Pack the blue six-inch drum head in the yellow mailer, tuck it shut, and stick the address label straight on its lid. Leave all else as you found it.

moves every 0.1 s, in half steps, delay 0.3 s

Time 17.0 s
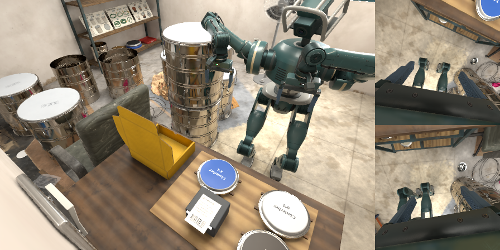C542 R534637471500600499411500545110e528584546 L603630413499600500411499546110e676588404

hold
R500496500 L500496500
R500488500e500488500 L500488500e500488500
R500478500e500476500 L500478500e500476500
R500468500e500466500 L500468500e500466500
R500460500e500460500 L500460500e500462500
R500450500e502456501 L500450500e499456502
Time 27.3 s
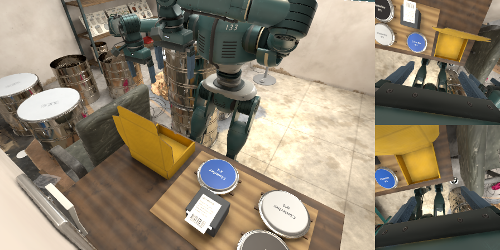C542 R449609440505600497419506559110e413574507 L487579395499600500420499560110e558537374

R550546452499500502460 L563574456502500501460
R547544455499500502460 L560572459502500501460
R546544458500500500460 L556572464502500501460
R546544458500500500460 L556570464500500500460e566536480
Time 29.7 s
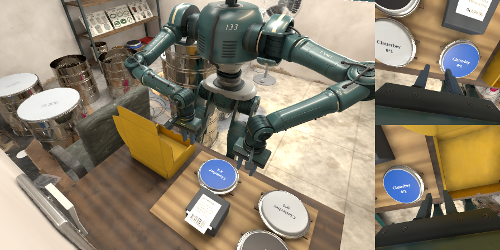C542 R497661394505600497419506558027e442600451 L547661355496600503419495558038e617576368

R506530494 L511538493e494508498
R503510499 L503512499500500500500e496502499
Le500500500
hold
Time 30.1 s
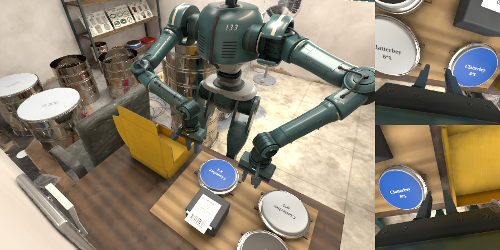C542 R501671391505600497418506558027e448604448 L552674351495600503419494558038e617580368

R501506498 L500504500
R502534494 L497530503
R503564492 L494556504
R503570492 L495562503
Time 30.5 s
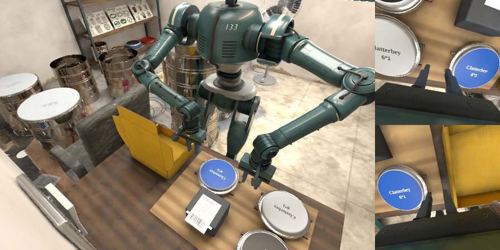C542 R501672391505600496418506558027e448605448 L552674351495600503419494558038e617581368

R503562497 L497554501
R503548499 L499544502
R503536499 L499534504
R509520492 L489518507e485506495
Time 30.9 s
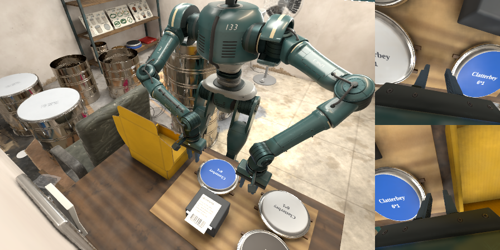C542 R501684389505600497419506558027e453610448 L551685352495600503419494558038e613585367

R516506489 L484504511e484496492
R519500487 L481498513e487500496
R516498489 L484498511e491500497
R513492492 L487492508
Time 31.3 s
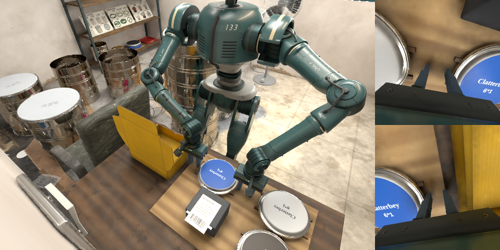C542 R503691388505600497419506558027e457614448 L550691353495600503419494558038e609588366

R513480494 L487482508
R513454494e487476494 L487456508
R513432494e482466490 L487434508
R513422494e480464491 L487424508
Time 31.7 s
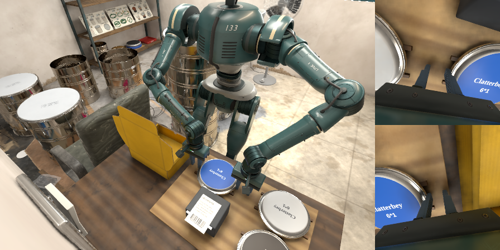C542 R504690387503600498419504558026e459614446 L549690354497600502418496558036e607588365

R515428494 L487430506
R515452494 L489454507
L489482509
R513494494497500495500
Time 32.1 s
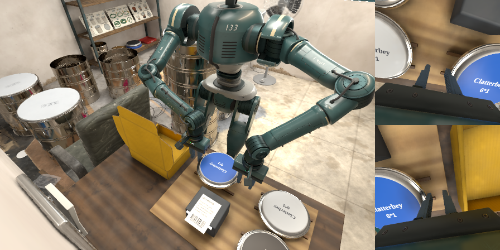C542 R504677387503600498419504558026e455608445 L549677354497600502418496558036e611582366

hold
hold
R496496505 L471498518
R476496515 L450498529
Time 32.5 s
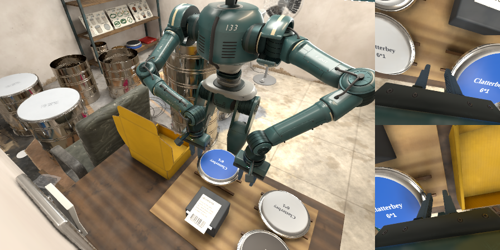C542 R504673387503600498419504558026e454606445 L549673354497600502418496558036e614580366

R452496530 L426496545
R435496541497498495512 L410496554
R428496545e430488558 L404498558
R426496545 L404498558
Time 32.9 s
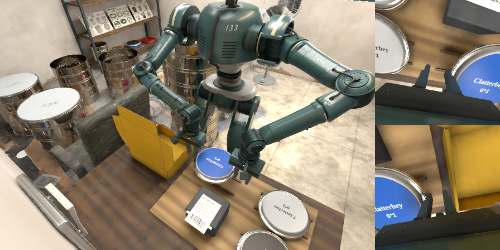C542 R499673390503600498419504558026e450606447 L543673357497600502418496558036e611581365

R431494542 L404496558
R433496543 L404498558
R435496541 L407498557e418510498
R436496540 L409496556e419508502
